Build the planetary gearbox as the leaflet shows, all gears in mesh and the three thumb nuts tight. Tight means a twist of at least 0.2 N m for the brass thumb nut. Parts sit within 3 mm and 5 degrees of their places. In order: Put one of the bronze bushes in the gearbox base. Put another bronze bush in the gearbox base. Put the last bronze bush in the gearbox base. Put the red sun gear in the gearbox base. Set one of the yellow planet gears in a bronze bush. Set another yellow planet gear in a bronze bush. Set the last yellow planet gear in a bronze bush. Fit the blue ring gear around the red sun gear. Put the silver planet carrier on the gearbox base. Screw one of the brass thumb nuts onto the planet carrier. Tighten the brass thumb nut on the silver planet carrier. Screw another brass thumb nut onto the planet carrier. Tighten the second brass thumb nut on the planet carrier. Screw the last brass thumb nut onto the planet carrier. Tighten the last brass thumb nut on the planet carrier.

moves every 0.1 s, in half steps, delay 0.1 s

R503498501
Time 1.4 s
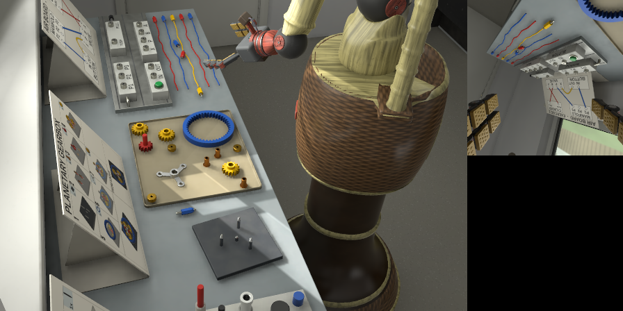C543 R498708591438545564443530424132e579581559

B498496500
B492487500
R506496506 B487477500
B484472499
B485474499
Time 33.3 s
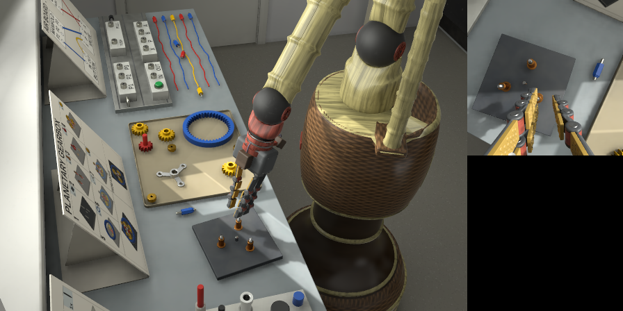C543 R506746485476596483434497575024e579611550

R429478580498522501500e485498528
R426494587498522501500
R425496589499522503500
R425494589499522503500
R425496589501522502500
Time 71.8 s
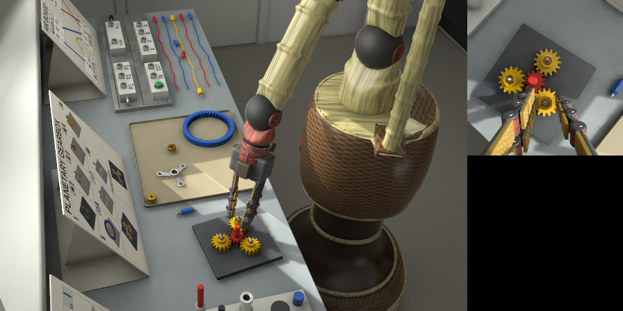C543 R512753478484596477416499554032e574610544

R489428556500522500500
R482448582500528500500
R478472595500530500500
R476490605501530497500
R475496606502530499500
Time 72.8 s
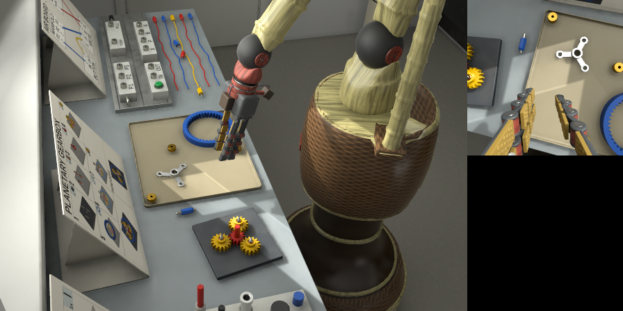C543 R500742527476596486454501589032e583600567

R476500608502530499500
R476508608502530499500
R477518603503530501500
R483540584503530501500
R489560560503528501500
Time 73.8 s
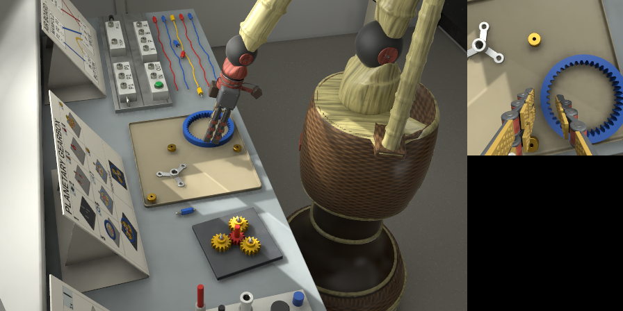C543 R494758557473596498492500600032e572606570

hold
R501512502
R501524502
R501526502
R501518502
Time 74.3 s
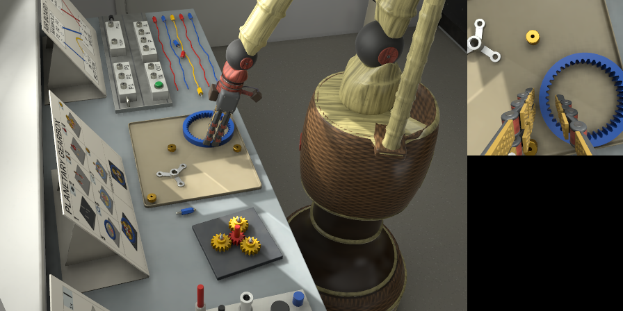C543 R493762557473596498492500600032e569609570

R504512503
R504504503
R503500501
hold
hold
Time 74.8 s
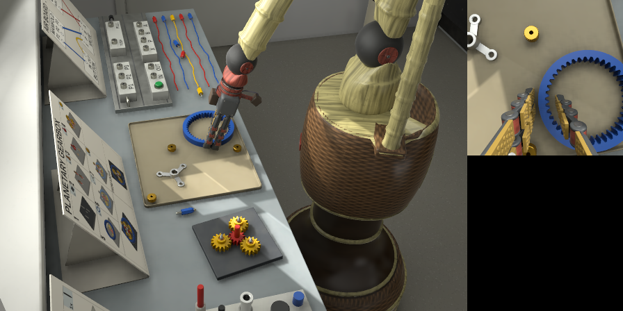C543 R494765557473596498492500600032e567610569

R501496502500500500468
hold
hold
hold
hold
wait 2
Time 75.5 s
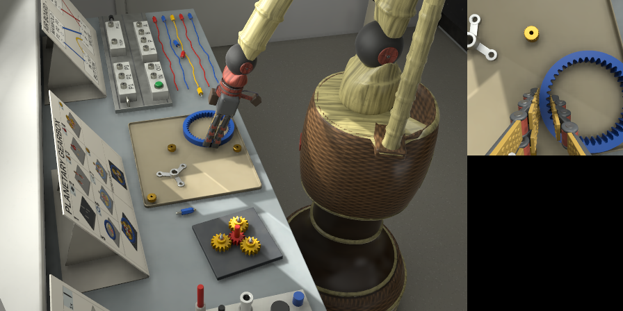C543 R493764557473596498492500600016e567610569

hold
hold
hold
hold
hold
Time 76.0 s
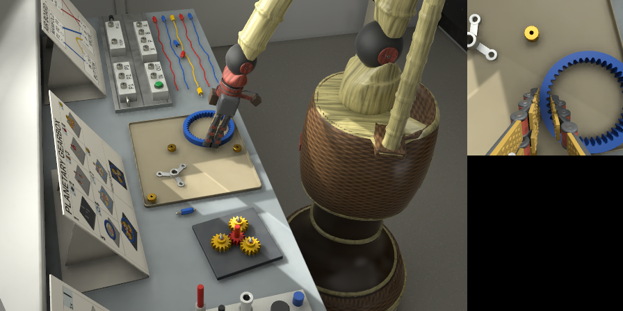C543 R493764557473596498492500600016e567610569

R503470501498498501500
R502442499498492501500
R505416493500478500500
R510410481502462499500
R519422454500454500500
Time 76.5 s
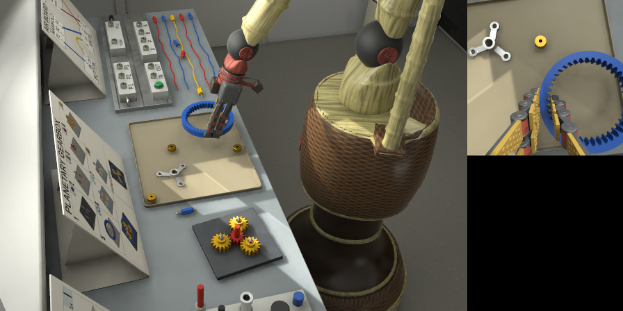C543 R494750555473596493476500597016e578602572

R531446425500450500500
R537472408500450500500
R539488403500450500500
R541494402499450498500
R541494402497450499500
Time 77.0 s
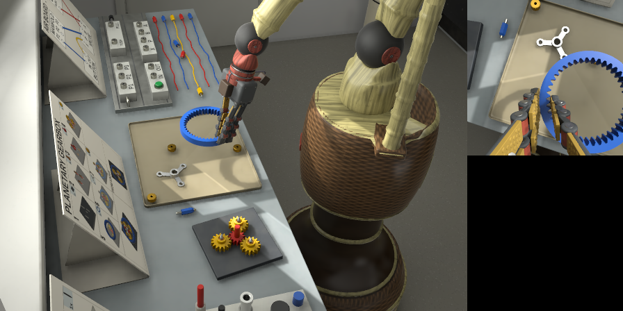C543 R503743532479596484436499577016e585600569

R542496401498450501500
R543496402498450501500
R542496401498450501500
R541496402497450499500
R542496403497450499500
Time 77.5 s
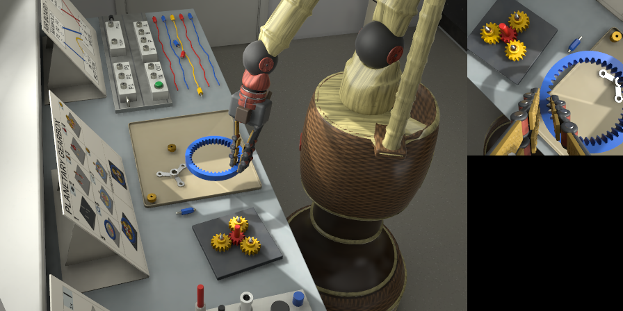C543 R514743505488596476409499541016e583602562

R542496403498450501500
R543498402498450501500
R542504403497450499500
R537518412497454499500
R532532429498458501500
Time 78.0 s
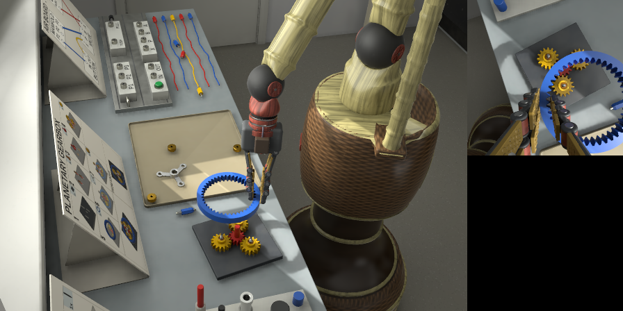C543 R524746477502596474400500493016e579606550

R523542454498466501500
R513542477498474501500
R506526494498484501500
hold
hold
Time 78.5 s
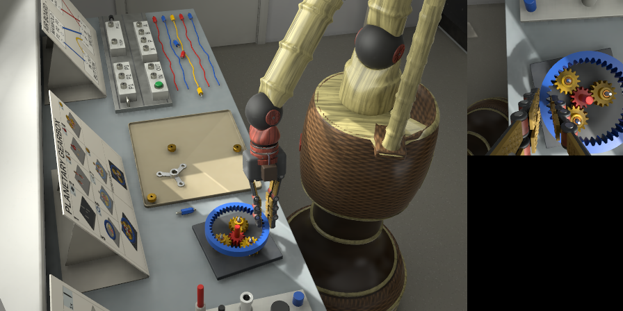C543 R527753472506596474403499476016e574612543

hold
R503510501
R503522501500498500500
R504522503
R501512502
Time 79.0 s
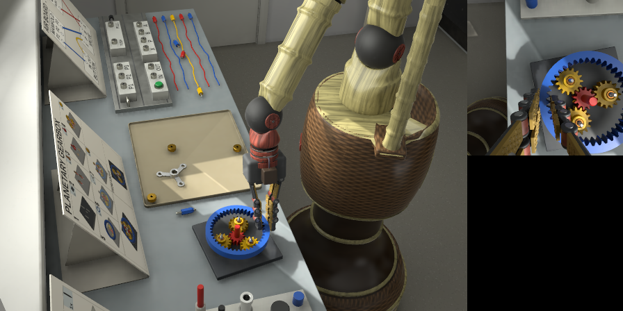C543 R527758472507596474403500475016e572614542

R501506502499500503500
R502506504
R504510503
R503512501
R503510501
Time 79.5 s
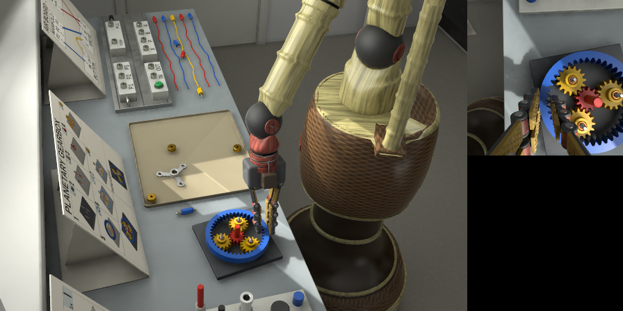C543 R527761472506596474403499475016e571616540

R501506502
R501502502
hold
hold
R503498501500500500511
hold
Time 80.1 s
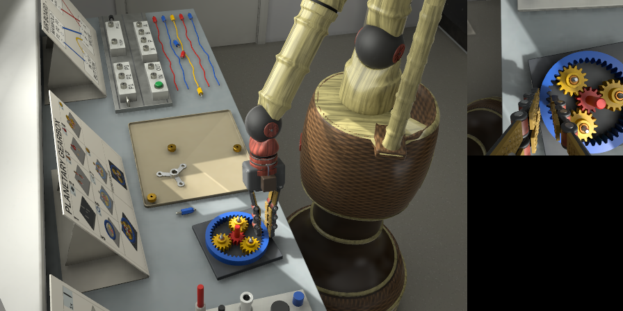C543 R527762472506596474403499475016e571617540

hold
hold
hold
hold
hold
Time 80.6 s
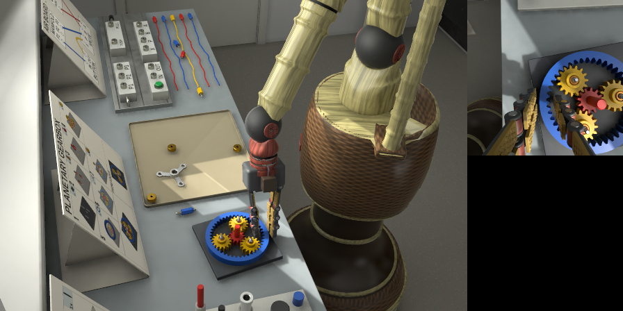C543 R527762472506596474403499475027e571617540

hold
R498470505498502501500
R492444511498508501514
R471434527500524500500
R453444548502540499500
R432462561500548500500
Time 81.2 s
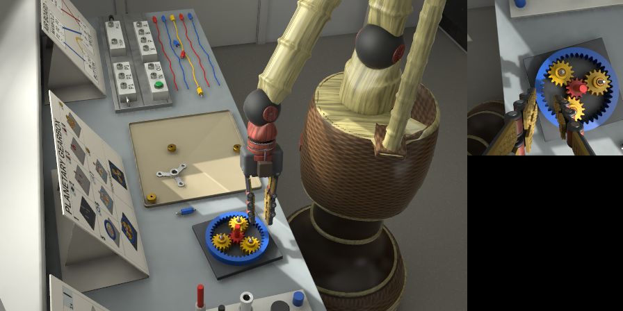C543 R521751478501596473400499492027e574610547

R424482570500552500500
R420494572500552500500
R421498573500552500500
R421498573500552500500
R421496573501552502500
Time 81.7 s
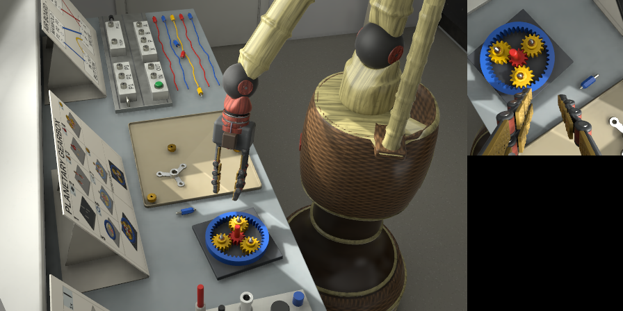C543 R498749499488596474410501543041e570608554

R421496573503552501500
R422498575503552501500
R419500574501552502500
R421504573501552502500
R427516568501550502500
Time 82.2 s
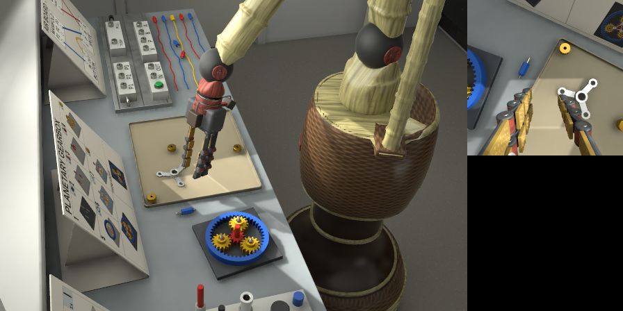C543 R478749516479596481436501577041e562609558

R440530559501546502500
R460542539501538502500
R480542522501528502500
R495526507501516502500
R501506502
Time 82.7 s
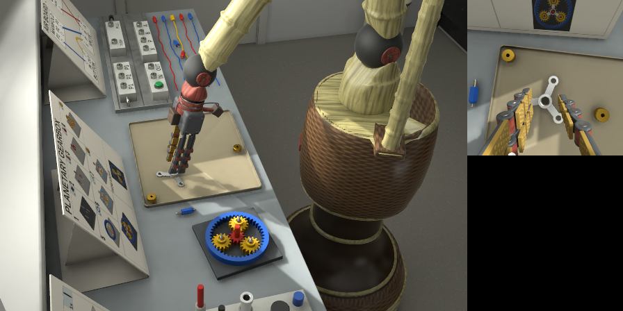C543 R469758525474596488462501592041e553614557

hold
hold
R501508502
R500518500
R503518501
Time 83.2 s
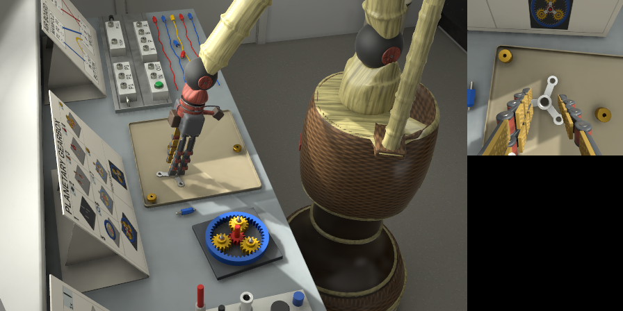C543 R469761525474596489462501592041e551615557

R503512501
R504506503
R503504501
hold
hold
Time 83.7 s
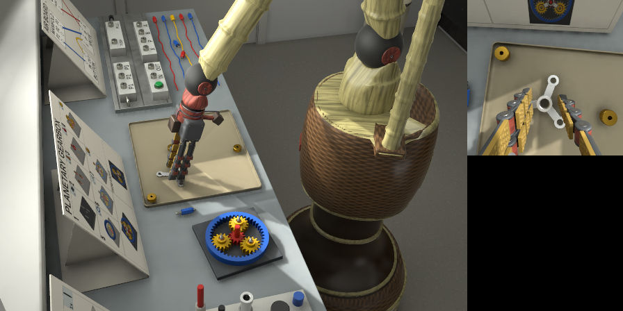C543 R469763525474596489462501592041e550617556

hold
R502496504500500500460
hold
hold
hold
hold
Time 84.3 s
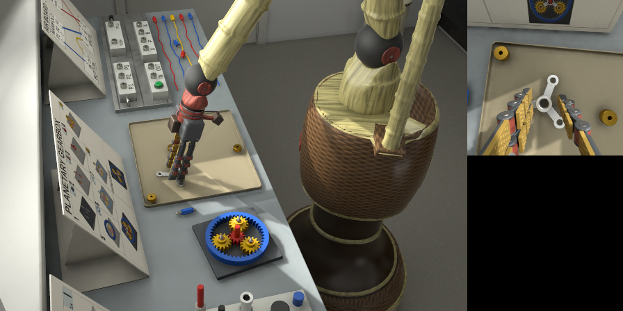C543 R469763526474596489462501592034e550617556

hold
hold
hold
hold
hold
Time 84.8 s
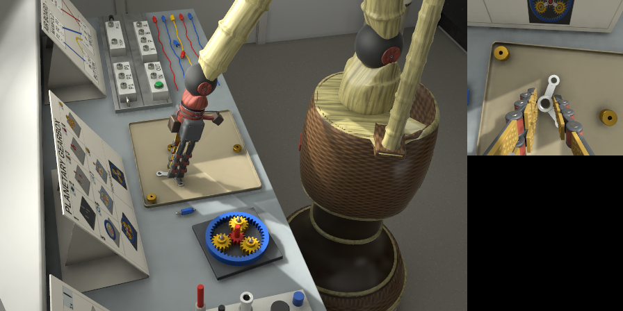C543 R469763525474596489462501592025e550617556

hold
hold
R503472501
R504444498500498500500
R507418492500494500500
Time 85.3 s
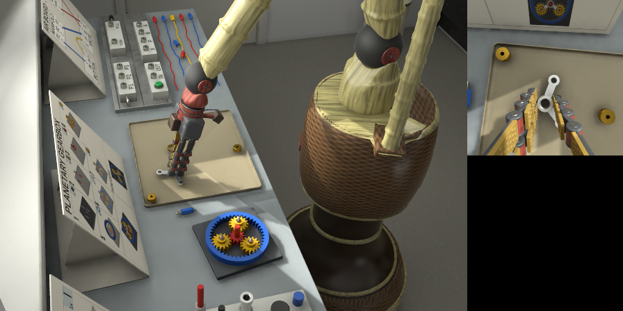C543 R469758525474596489461500592024e553614557

R517414480500488500500
R532428458500486500500
R550454435500484500500
R557476420500484500500
R561488418499484498500
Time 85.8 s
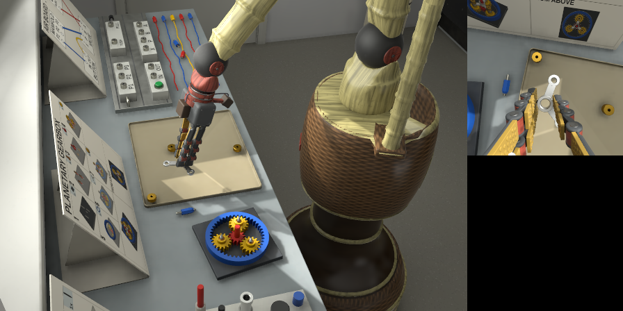C543 R478743512475596486450499587024e565606556

R563494419499484498500
R563496419499484498500
R563498419497484499500
R563498419497484499500
R563498419499484498500
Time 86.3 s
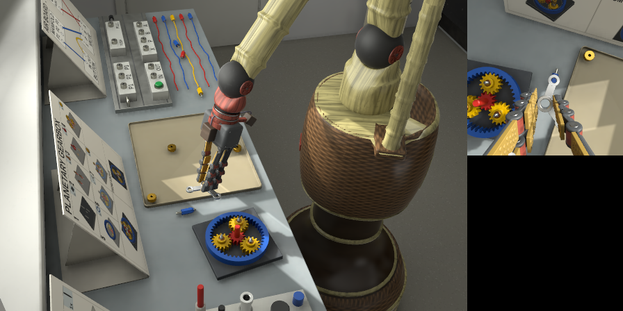C543 R494743490478596483438500579024e571605549

R563498419499484498500
R561500423497486499500
R554502431497488499500
R542508446497488499500
R530514462497490499500
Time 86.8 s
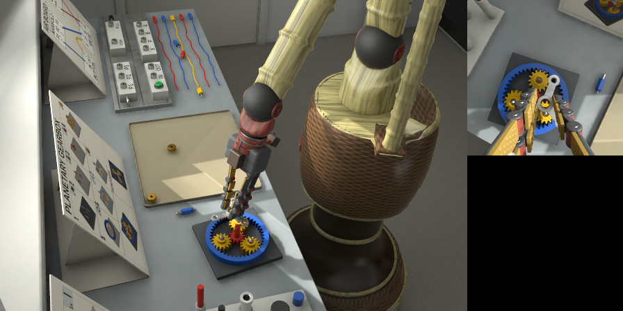C543 R509745469480596480428500570024e574607541

R517510482
hold
R503496501500500500500
hold
hold
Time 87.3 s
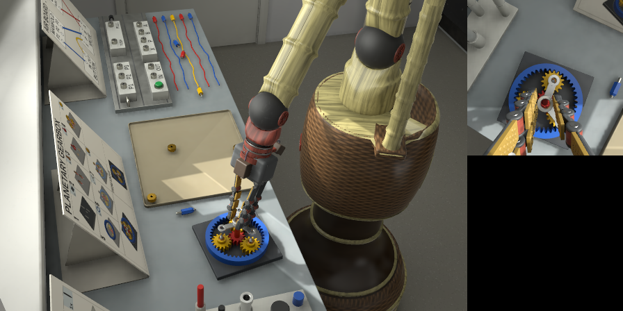C543 R511746467481596479428500569024e574608539

R501502502
R501508502
R501512502
R503512501
R504512503
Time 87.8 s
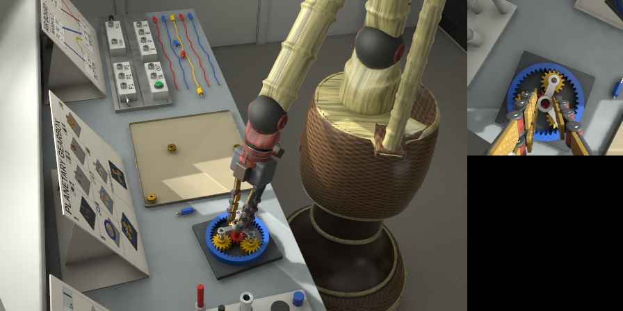C543 R510749467481596480428500569024e573609538

R504512503
R501512502
R501512502
R501512502
R503510501
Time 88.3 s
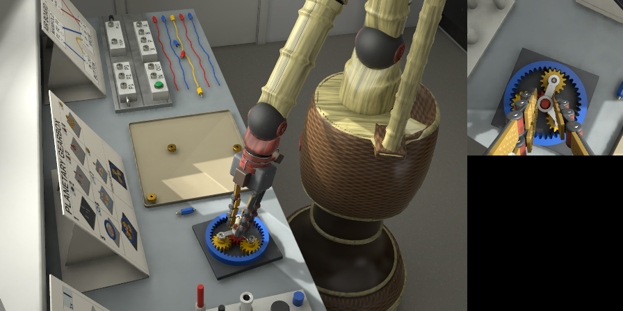C543 R510753467481596480428500569024e571611536

R503504501
hold
hold
R504498503500500500511
hold
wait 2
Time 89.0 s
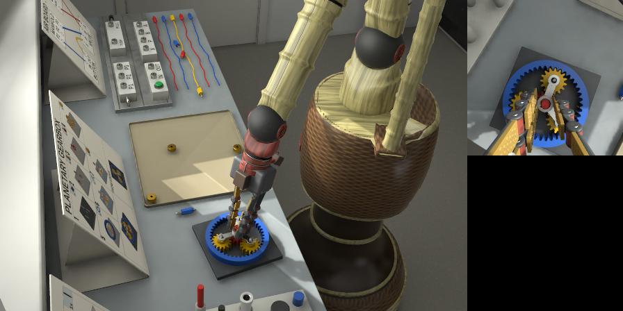C543 R511754467481596480428500569026e571612535

R501496502
hold
hold
hold
R496468505500502500500
R485442510500504500504
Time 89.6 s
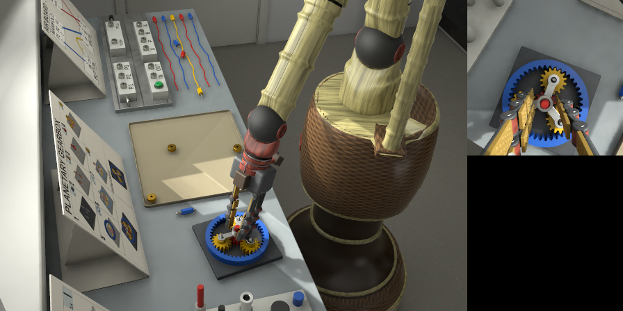C543 R511754467481596480428500569036e571611536

R459436526503508496500
R435448544505510493500
R414470552508512489500
R406486557508514489500
R405496559509516491500
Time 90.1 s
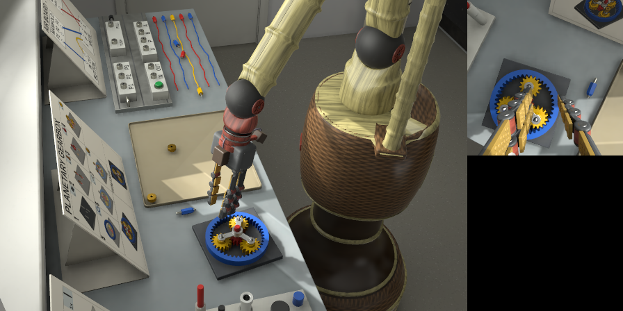C543 R495742477486598485434502575040e564609541

R406496561508516494500
R407496560508514494500
R407498560508514494500
R406506558508514494500
R412520556507514492500
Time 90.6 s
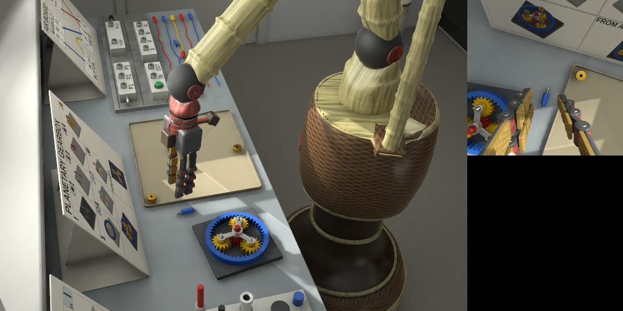C543 R469742493493599493445502583040e547616543

R433546544507514492500
R455566531506512494500
R481570515507510496500
R497554504505508497500
R504528500
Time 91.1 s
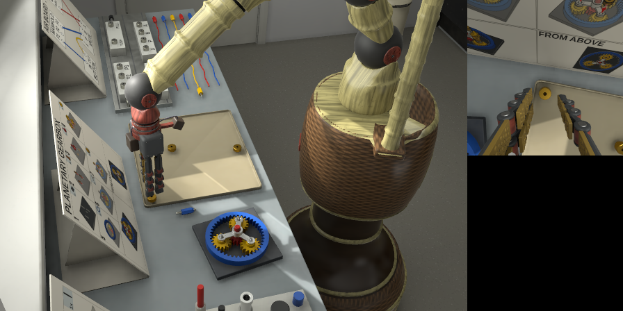C543 R455757502500600499455501589040e533629540

hold
R504498503
R504498503
hold
hold
